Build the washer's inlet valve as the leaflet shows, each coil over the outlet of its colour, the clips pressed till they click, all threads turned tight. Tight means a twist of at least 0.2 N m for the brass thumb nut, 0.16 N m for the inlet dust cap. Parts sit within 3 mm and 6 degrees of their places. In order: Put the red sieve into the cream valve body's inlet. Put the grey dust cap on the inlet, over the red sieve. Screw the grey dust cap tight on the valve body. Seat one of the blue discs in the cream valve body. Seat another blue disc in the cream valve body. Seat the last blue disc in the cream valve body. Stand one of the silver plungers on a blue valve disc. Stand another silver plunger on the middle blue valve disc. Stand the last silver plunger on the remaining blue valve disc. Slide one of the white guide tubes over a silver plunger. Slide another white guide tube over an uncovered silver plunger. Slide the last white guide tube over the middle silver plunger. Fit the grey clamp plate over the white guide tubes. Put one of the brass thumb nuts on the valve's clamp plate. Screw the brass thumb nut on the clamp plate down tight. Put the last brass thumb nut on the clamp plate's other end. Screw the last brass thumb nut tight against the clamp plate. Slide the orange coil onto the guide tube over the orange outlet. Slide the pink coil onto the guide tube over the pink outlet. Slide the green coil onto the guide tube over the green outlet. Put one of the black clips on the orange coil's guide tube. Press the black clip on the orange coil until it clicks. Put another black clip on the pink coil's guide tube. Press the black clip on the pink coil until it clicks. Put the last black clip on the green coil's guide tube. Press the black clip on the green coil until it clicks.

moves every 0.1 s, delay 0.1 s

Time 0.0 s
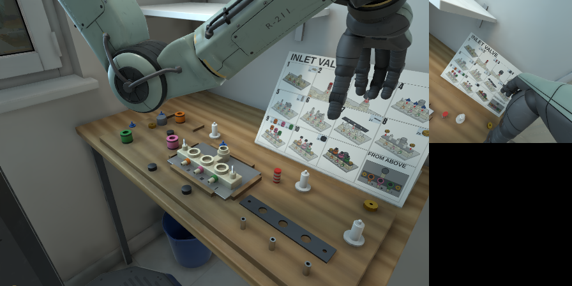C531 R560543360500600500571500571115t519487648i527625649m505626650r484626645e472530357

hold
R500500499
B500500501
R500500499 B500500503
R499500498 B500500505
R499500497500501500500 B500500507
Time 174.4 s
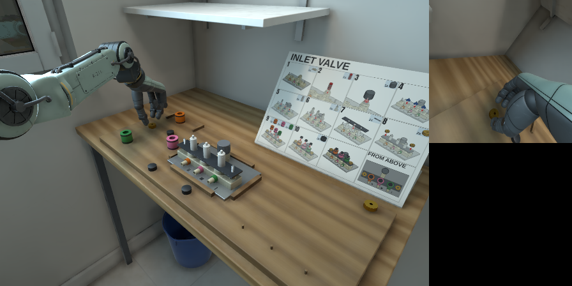C531 R444594454500600500539500592035t519529649i530583650m508583650r487548579e416534341

R500508500
R501516500
R501514500
R500509500t500502500i500497500m500498500
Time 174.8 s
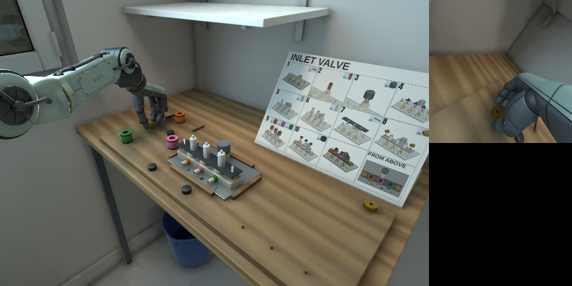C531 R444599454499600500539500592034t519529649i530583650m508583650r487548579e416534341

Rt500505500i500494500m500495500
Ri500494500m500495500
R500500500t500504500i500494500m500495500
Rt500504500i500494500m500495500
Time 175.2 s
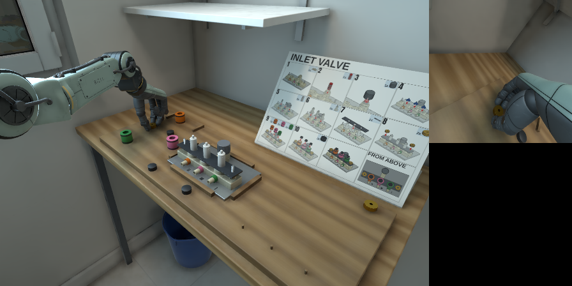C531 R444600454500600500539500592022t519535649i530575650m508577650r487548579e416534341

Ri500494500m500494500
R500500500t500504500i500493500m500494500
Rt500499500i500498499m500497500
Rt500504499i500497499m500499499
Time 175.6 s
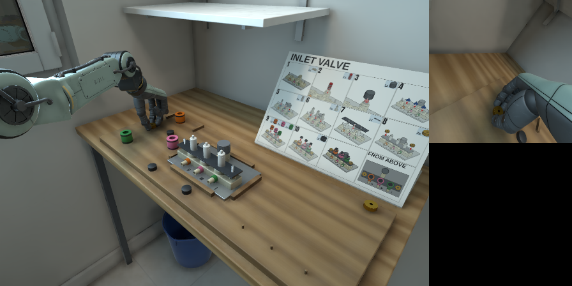C531 R444600454500600500539500592018t519535649i531571651m508573651r487548579e416534341

Rt501509498i499496498m500498498r500500497
Rt501511497m500497498r500500496
Ri499494498m500496498
Rr500500497
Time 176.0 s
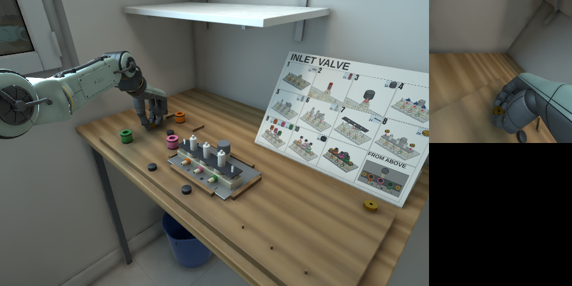C531 R444600454500600500539500592016t519537648i531572650m508573650r487548576e416534341

Rt501509498r500500497
Rr500500497
Rr500501497
R500496500r500501497
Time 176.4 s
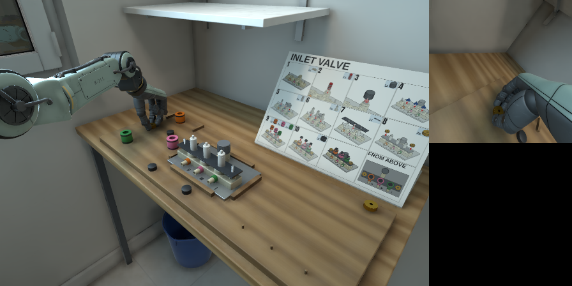C531 R444600454500600500539500592016t519537648i531571650m508573650r487549572e416534341

R500492499500499500500
R503488495500496500500r500501497
R507485489499493500500
R514482480500491500500
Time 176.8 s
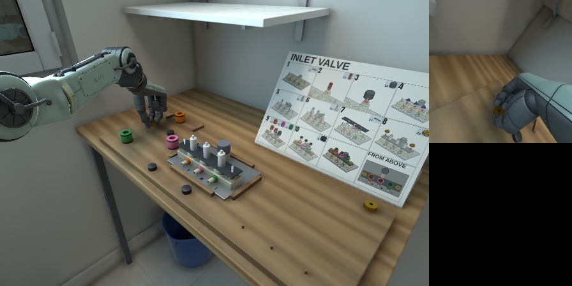C531 R445595452500600500534500594016t519537648i531571650m508573650r487550568e417535339

R520481470500490500500r500502499
R524482462500490500500
R527484459499490500500
R528485458499490500500
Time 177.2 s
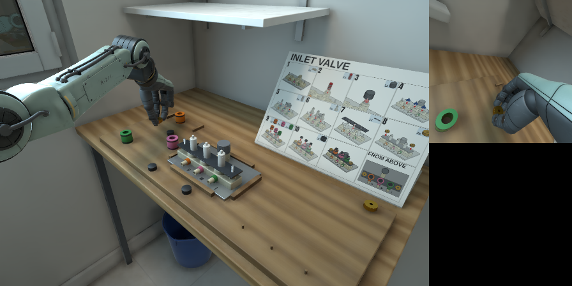C531 R456587437501600500519499598016t519537648i531571650m508573650r487552567e419538328

R528486457499490501500
R528486457499489501500
R528487458499489500500
R526489462499490500500
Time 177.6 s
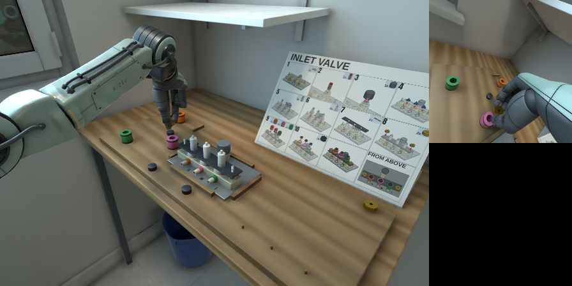C531 R471580416500600501500499600016t519537648i531571650m508573650r487552567e421539321

R522492468499490501500
R516496476499490501500
R511499484499490500500
R506501491499493500500
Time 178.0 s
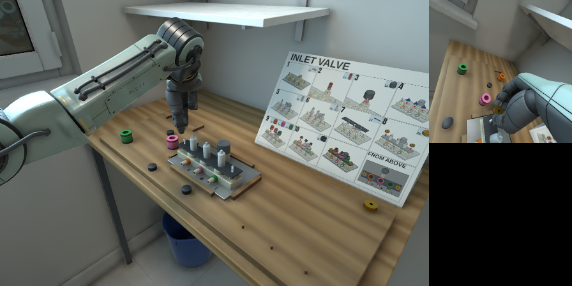C531 R477578407500600501486499599016t519537648i531571650m508573650r487552567e425539320

R503502496t502510498
hold
R500500500499500500500
hold
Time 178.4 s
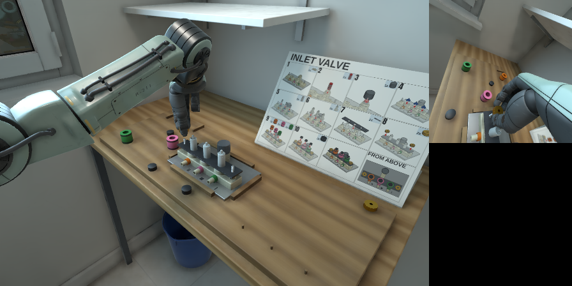C531 R478579406500600500484500599016t520537649i531571650m508573650r487552567e426539321

hold
hold
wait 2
R500505501499500501500
R500510501
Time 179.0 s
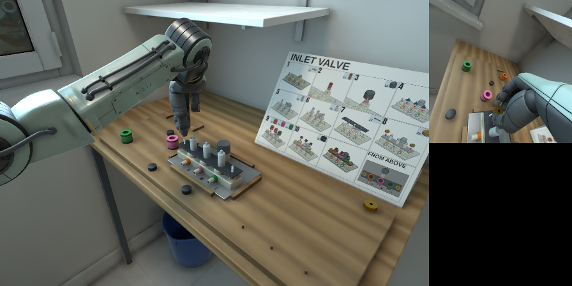C531 R478581407499600499484501599016t520537649i531571650m508573650r487552567e426539321

R500510501499500501500
R500507500
R500505500
R500505500
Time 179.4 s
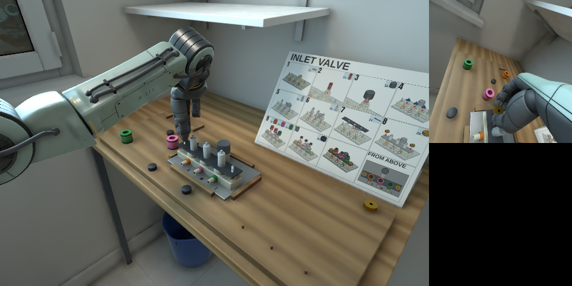C531 R478584407498600498484502599016t520537649i531571650m508573650r487552567e426539321

R500505500
R500506500
R500507500
R499506500
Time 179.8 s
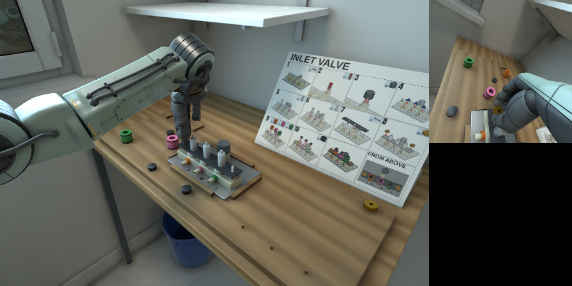C531 R478586407498600498484502599016t520537649i531571650m508573650r487552567e426539321

R499503500
hold
R500500500
hold
R500500500501502500500t502512497i498493498m500496499
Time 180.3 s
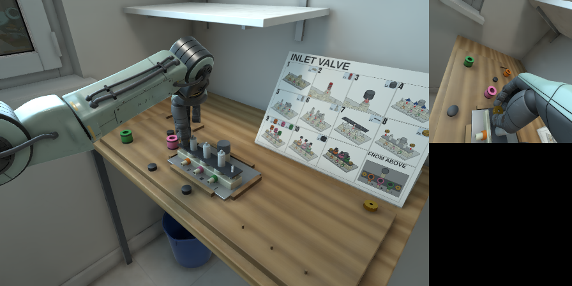C531 R478587407498600498484502599016t520537649i531571650m508573649r487552567e426539321

R500500500501515500500t502514496
R500500500500528500500m500495499
R500500500500532500500i499492498
R500500500500531499500
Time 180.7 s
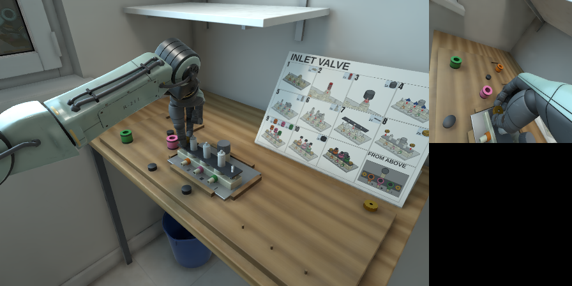C531 R478587407497600499525501597015t519537649i531571651m509573650r487552567e419541316

R500500500500530499500
R500500500500529500500
R500500500500528500500
R500501500500528499500
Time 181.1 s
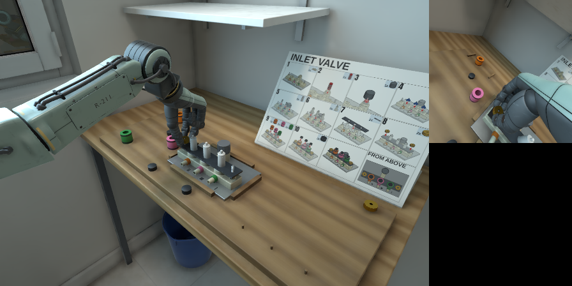C531 R478587407497600500560501580015t519537649i531571651m509573650r487552567e413541312

R500500500500528499500
R500500500500528500500
R500501500499529500500
R500500500499530500500
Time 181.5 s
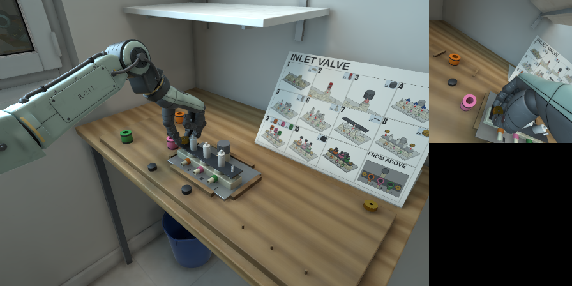C531 R478587407498600501589501547015t519537649i531571651m509573650r487552567e412541313

R500500500500531500500
R500500500500525500500
R500500500499513500500
Rt504514496i498492497m499495498
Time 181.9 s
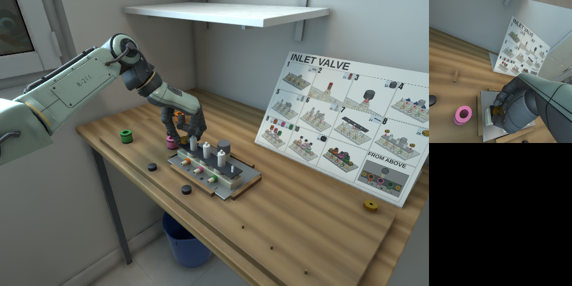C531 R478587407499600502599500512015t519537649i531571651m509573650r487552567e414541319

hold
hold
R499499500499499499500t501508498i499496499m500497499
R498498500499497497500t499501500i500499500m501500500
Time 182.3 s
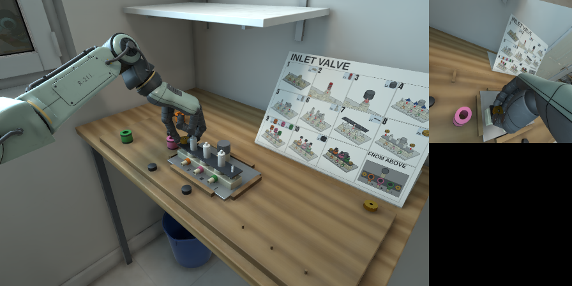C531 R478587407501600501599499514016t520537649i531572651m508573650r487552567e414540319

R499499500499486498500t499499500i500499500m500501500
R500499500500473500500i500500499
R499499499500469500500t500499500m500501500
R500499499501471500500i500501500m500502500
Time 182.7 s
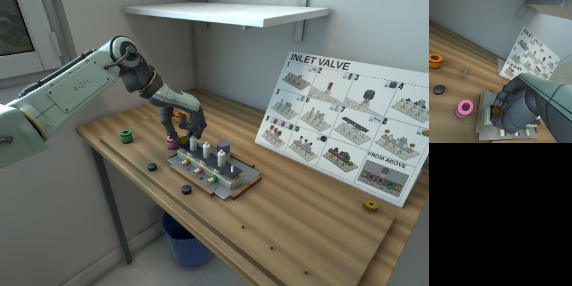C531 R478587406502600500589499545019t520535649i532573650m508574651r487552567e412541313

R500500500501472500500t500496500i499504500m500505500
R500500500501472500500t500496500
R500500499501473500500m500502500
R500500499500473500500t500500499i500503500m500501500r500498505
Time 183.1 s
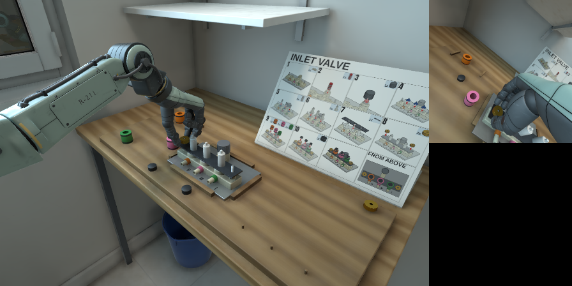C531 R478587406501600501558498581027t520531649i531577650m508579651r487552568e412542310

R500500500500473500500t500502500i500502500r500499506
R501500500500472500500m500500499r500499506
R501500500500472501500t499500500i500498499m500498499r500498508
R500500500500471501500t499503500i500494500m500495500
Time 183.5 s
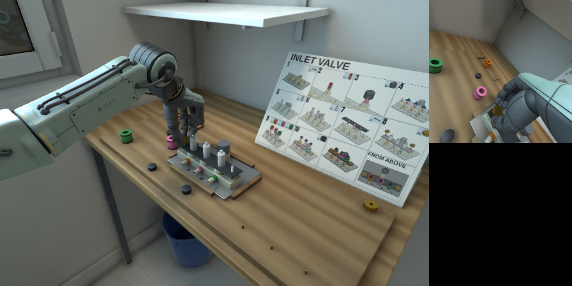C531 R478587407501600502523498597026t520533649i531578650m508578650r487550576e416541313

R500500499500469501500t500505500i500494500
R501500499500471501500t500505500i500495500m500495500
R501500500500483500500t500505500i500498500m500499500
Rt500503499i499496499m500498499
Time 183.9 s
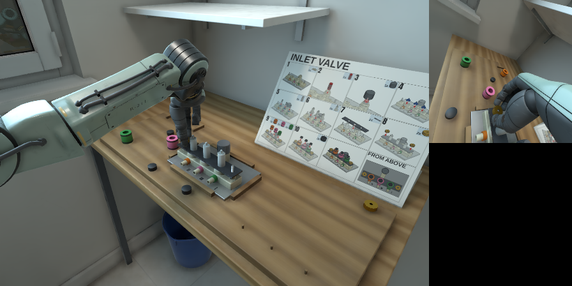C531 R478587407500600502484498599018t520537649i531574651m508573650r487549580e424539319

Rt501508497i499493498m500497498r500500497
R499500500500504501500t501512496i498491497m500494497r500500496
R500500500500516501500m500495498
R500500499499528500500r500500497
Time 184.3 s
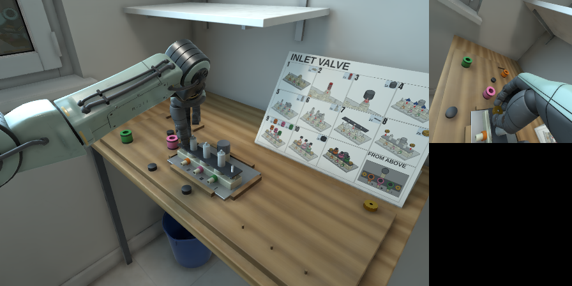C531 R478587407499600502502498600016t519538648i531573650m508572649r487549576e422540317

R499500499500531499500i499493498r500500497
R499500500500530499500i499492497m500495498r500500497
R499500500500529500500t502512497r500501497
R500500500500528500500r500501497
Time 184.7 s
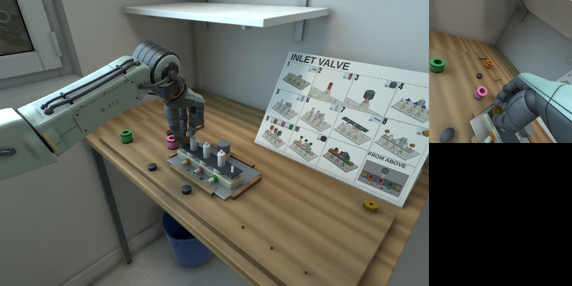C531 R478587406500600502541498591016t519538648i531573650m508573649r487549572e414541312

R500500500500527499500r500501497
R499500500500527499500
R499499500500528500500r500501498
R500500500500528500500
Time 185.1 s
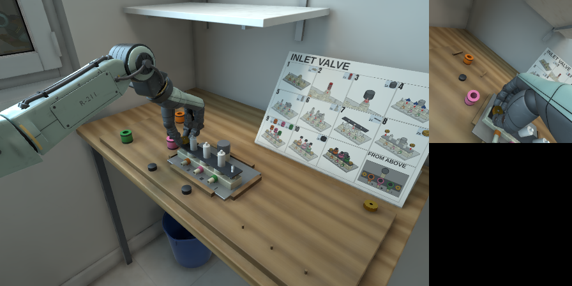C531 R478587406501600501575498566016t519538648i531573650m508572649r487550569e411542311

R500500501500527499500
R500499501500528500500i498492498r500501499
R500500500500530500500
R500500501499528500500t502508498i499495499m500497499
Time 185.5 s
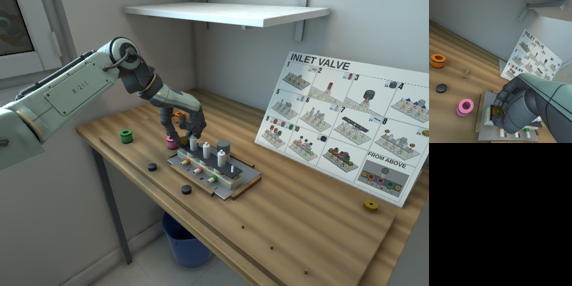C531 R478587406502600501596498527016t519537648i531573650m508572649r487551568e412541316

R500500500499516500500t500502500i500499500m500499500r500499500
R500500500499500500500t500499500i500500499m500501500r500499501
R500500500499483501500i500501500
R500500499500471501500m500501500
